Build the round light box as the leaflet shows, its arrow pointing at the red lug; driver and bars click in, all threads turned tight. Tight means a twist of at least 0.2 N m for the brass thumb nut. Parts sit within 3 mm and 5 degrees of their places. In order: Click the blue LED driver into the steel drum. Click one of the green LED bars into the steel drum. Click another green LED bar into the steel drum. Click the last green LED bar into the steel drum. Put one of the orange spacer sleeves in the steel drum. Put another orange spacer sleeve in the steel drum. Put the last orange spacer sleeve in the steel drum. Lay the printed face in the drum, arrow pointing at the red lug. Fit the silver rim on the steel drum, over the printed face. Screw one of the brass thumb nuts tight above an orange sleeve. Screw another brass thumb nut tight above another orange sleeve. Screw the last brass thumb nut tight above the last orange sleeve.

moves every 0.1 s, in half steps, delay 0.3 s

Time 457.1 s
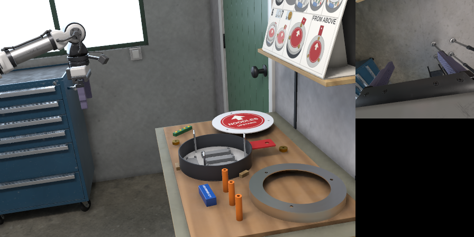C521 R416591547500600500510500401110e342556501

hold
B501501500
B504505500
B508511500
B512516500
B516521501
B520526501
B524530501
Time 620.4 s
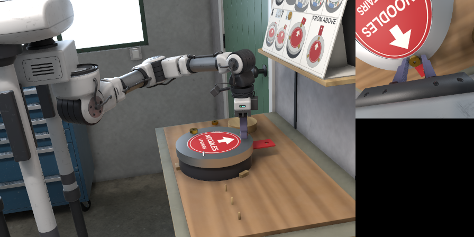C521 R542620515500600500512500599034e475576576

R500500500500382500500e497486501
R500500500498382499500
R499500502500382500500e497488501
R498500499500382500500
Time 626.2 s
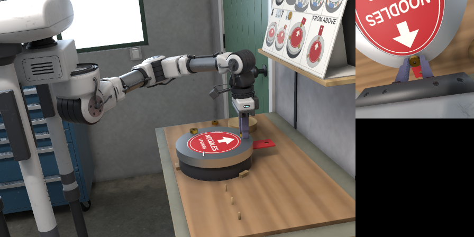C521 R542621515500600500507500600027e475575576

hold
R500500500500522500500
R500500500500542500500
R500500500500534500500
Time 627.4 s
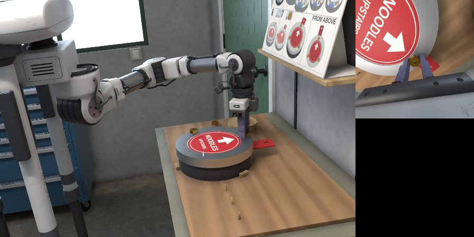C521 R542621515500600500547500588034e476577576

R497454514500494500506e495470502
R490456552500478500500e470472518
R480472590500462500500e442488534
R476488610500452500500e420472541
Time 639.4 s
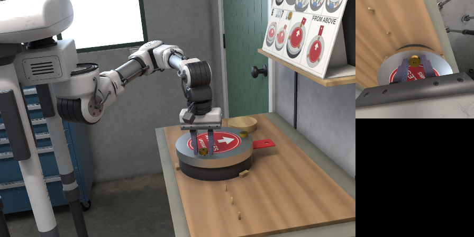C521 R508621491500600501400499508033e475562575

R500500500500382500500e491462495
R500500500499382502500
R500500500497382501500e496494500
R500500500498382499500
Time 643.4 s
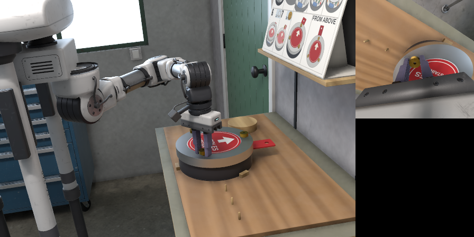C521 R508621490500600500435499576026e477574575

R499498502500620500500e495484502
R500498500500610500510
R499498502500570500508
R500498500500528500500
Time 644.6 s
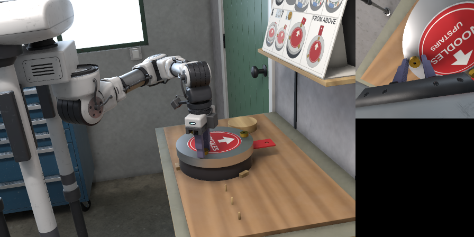C521 R508621491500600500535500594034e477573575

R500500500498380499500e493470501
R500500500500380500500
R498500499500382500500e494470499
R500500500500382500500e492464498
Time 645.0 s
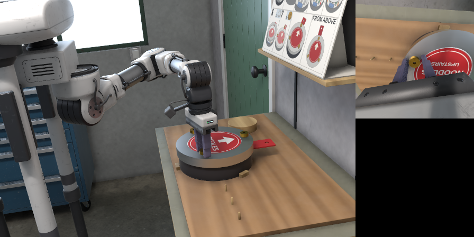C521 R508621491500600501451499587034e476568575

R500500500498382499500
R500500500498382499500e490466497
R500500500500382500500
R500500500499382502500e492464493
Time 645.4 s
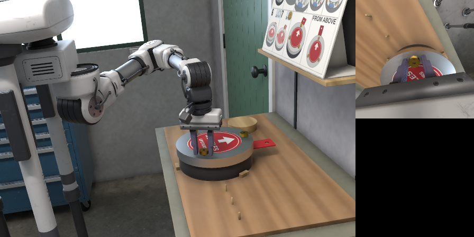C521 R508621491499600501402499518034e474561574

R500500500498382499500
R500498500500380500500e495482497
R500500500500380500500e498494499
R501500498500382500500e500496500
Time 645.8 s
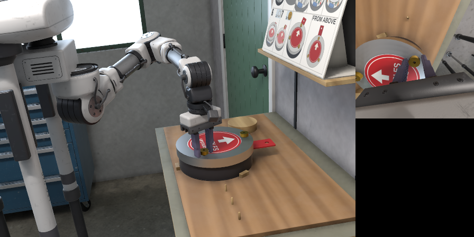C521 R508621491499600500422500437034e473554573

R500500500498382499500e499506502
R500500500498382499500
R500500500500382500500e501504503
R500500500500382500500
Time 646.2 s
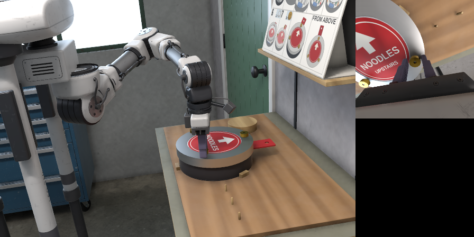C521 R508621491500600500499500400034e472551573

R500500500498382499500
R499500502498388499486
R500500500500428500500
hold
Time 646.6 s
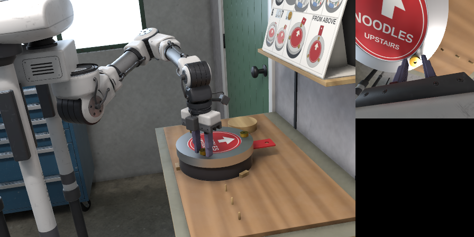C521 R508621490500600500576500435034e472551573

hold
hold
hold
hold
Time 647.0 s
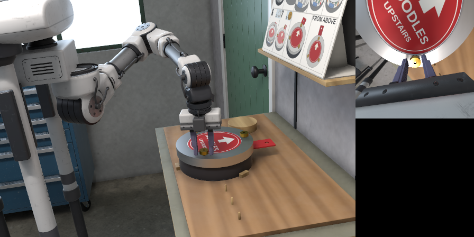C521 R508621491500600500598500482034e471547572

hold
R500500500499508502500
R500500500499548502500
R500500500500592500500e506532510
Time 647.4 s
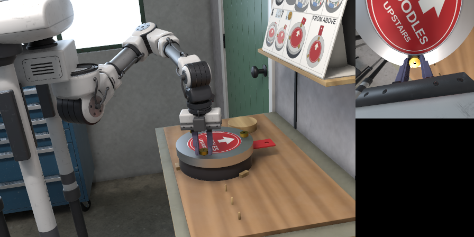C521 R508621491501600500598500482026e471547572

R500500500500614500500
R498500499500618500500
R498500499500618500500e508536507
R497500501500618500500
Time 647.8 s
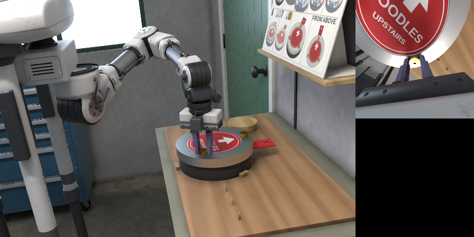C521 R508621491500600500587500450026e472550573

R497500501500618500500
R497500501500620500500e506530501
R499500502502620501500
R499500502502618501500
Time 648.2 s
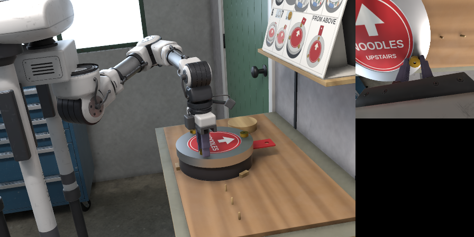C521 R508621490500600499518500402026e473559575

R499500502500618500500e507530499
R499500502500618500500
R499500502500618500500
R499500502500618500500e505528498
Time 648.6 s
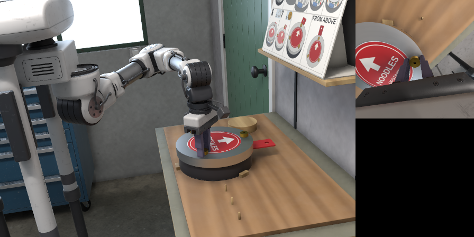C521 R508621490499600500436499423026e475566575

R499500502501620498500
R500500500501620498500
R500500500500618500500e505518496
R500500500500618500500e500492500
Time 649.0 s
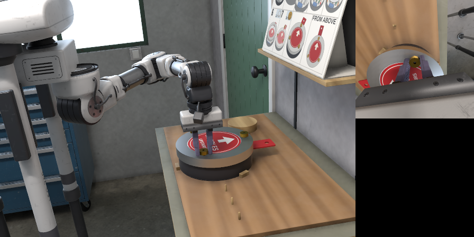C521 R508621490499600500400499499026e476572575

R502500501501618498500e498482499
R502500501501618498500
R502498501500620500500e501512498
R502498501502620501500e503504499
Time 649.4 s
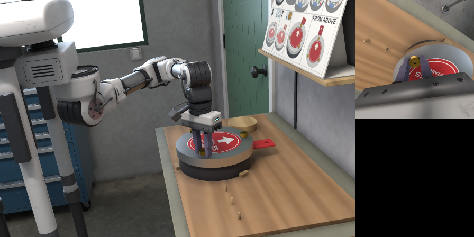C521 R508621491499600500435500576026e477575575

R502498501501618498500e498484499
R500500500501610498500e497484501
R499498502500570500500
R499498502502528501500
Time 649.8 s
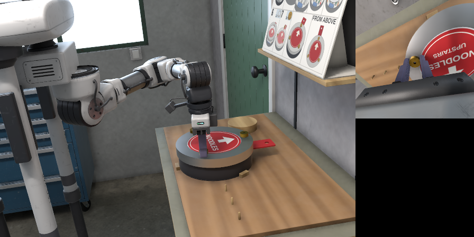C521 R508621491500600500517500599026e477576575

hold
hold
R499498502500498500510
R499498502500498500508
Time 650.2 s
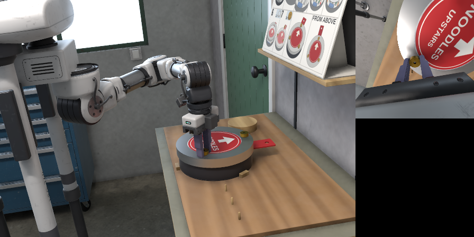C521 R508621491500600500565500576026e477575575

hold
hold
R498500499500492500500
R498500499500452500500
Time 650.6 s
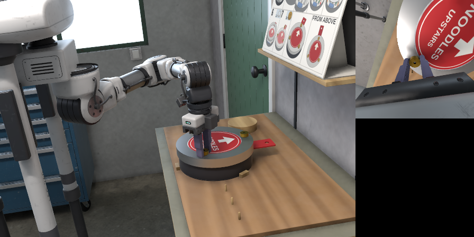C521 R508621491500600500565500576034e477575575

R500500500500408500500e498478499
R500500500500386500500e496466500
R500500500500382500500
R500500500500382500500e496472500
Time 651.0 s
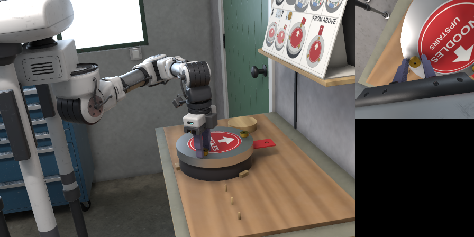C521 R508621491500600500545500589034e477574575

R500500500498382499500
R500500500498380499500e491468500
R500500500500380500500
R500500500499382502500e493464496
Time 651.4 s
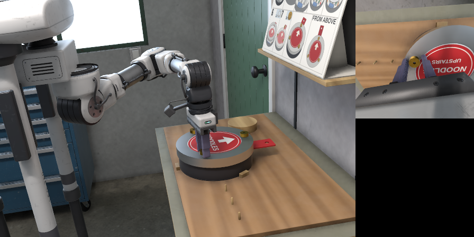C521 R508621491500600501461499592034e476568575

R500500500500382500500
R500500500500382500500
R500500500500382500500e493468496
R500500500498382499500e489460494
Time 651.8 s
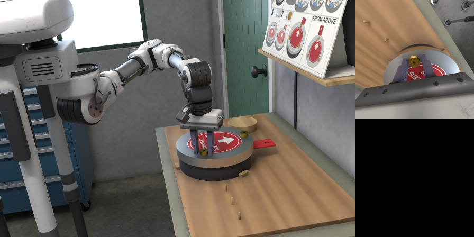C521 R508621491499600500404499529034e474561575

R500500500498382499500
R500500500500382500500
R500500500499380502500e498496499
R500498500500380500500
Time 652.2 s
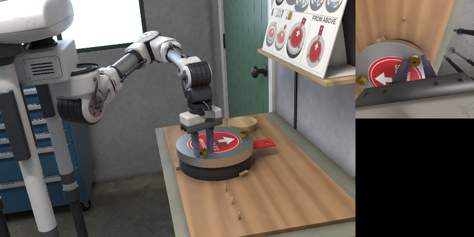C521 R508621491500600500416500446034e473554574

R500500500500382500500e501508503
R500500500500382500500
R500500500498382499500e496494500
R500500500500382500500e499502502
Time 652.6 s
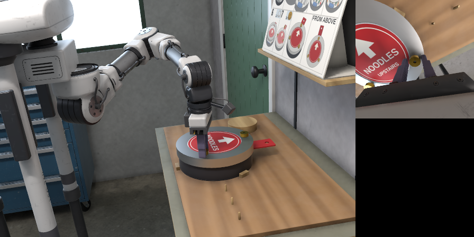C521 R508620491500600500488500401034e472551573

R500500500500382500500
R500500500500380500500e502502501
R500500500500388500486e501504503
R500500500498430499500
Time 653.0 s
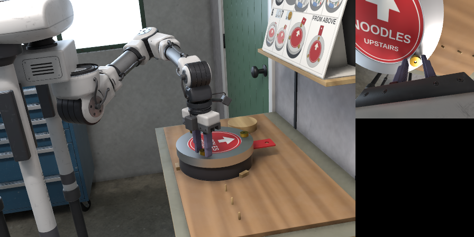C521 R508621491500600500568500427034e472551573

R500500500500474500500
R500500500500496500500
hold
hold
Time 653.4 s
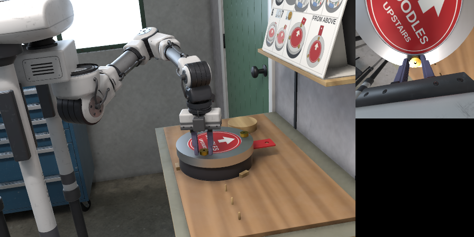C521 R508621491500600500598500482026e472551573

R500500500500508500500
R500500500500548500500
R500500500500592500500
R500500500500614500500e508536507
R498500499500618500500
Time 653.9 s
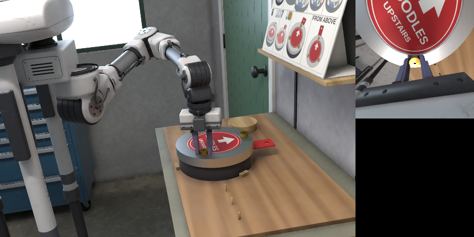C521 R508621491500600500598500481026e472551573

R498500499500620500500
R498500499500620500500e508534502
R498500499500618500500
R497500501500618500500
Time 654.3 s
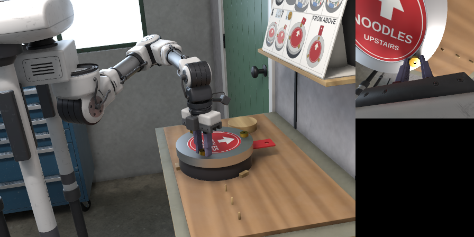C521 R508621491500600500558500419026e473558575

R497500501502618501500e509530500
R499500502502620501500
R499500502500620500500e505524498
R499500502500618500500
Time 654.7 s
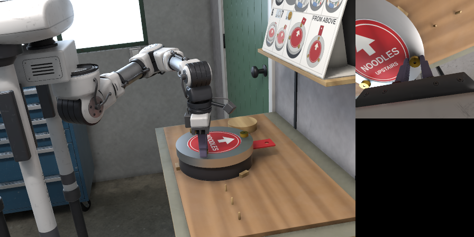C521 R508621490500600499475499403026e475566575

R499500502501618498500
R499500502501618498500e504520497
R499500502502618501500
R499500502503618499500e504508497
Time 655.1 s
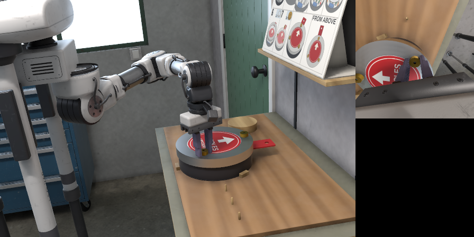C521 R508621490499600500410499457026e476572575

R501500503500620500500e498486499
R501500503500620500500e498490499
R502500501500618500500
R502498501501618498500e500504500
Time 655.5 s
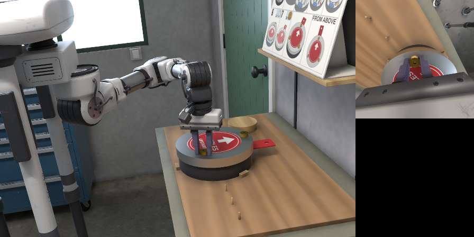C521 R508621490499600500409499541026e477576574

R502498501501618498500e495476502
R502498501501618498500e497488501
R502498501500618500500
R502498501500612500510e504518497
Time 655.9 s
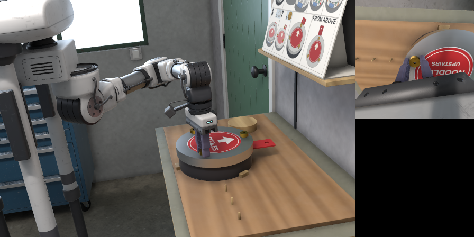C521 R508621491500600500474500596026e477576575

R502498501500572500508
hold
hold
hold
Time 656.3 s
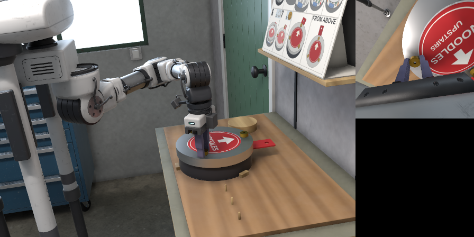C521 R508621491500600500555500583026e477577575

hold
R499500497500492500500
R500500500500452500500
R500502500500408500500e497480501
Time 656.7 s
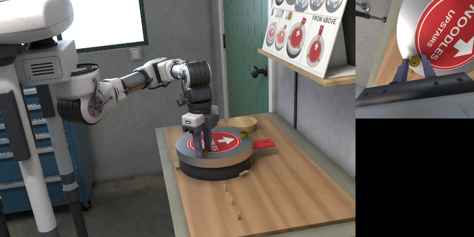C521 R508621491500600500565500576034e477577575

R500500500500386500500
R500500500500382500500e495468502
R500500500500382500500
R500500500500382500500e496470500
